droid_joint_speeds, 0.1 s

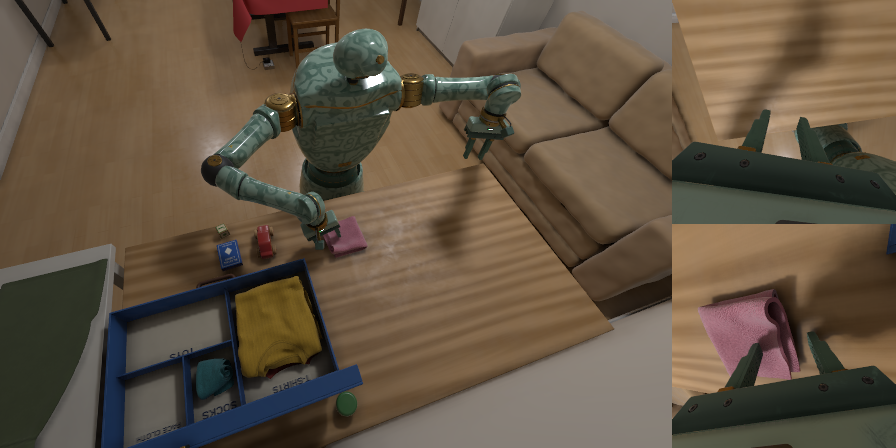R joints 111 53 -95 109 -106 85 27, 538 -191 786, 0 29 -96, 4 -96 -29, 63. L joints 126 70 -74 116 156 -135 81, 479 324 980, 15 -8 -99, -34 -94 2, 38. Torso joints 134. Base. Camera 1031 -356 1677, -51 20 -84, 31 95 4

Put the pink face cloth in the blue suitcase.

[-0.04, -0.03, -0.01, -0.02, -0.02, -0.03, 0.02, 0.42, -0.01, 0.00, 0.00, -0.01, -0.01, 0.00, -0.01, 0.65, 0.000, 0.000, 0.000, 0.00]
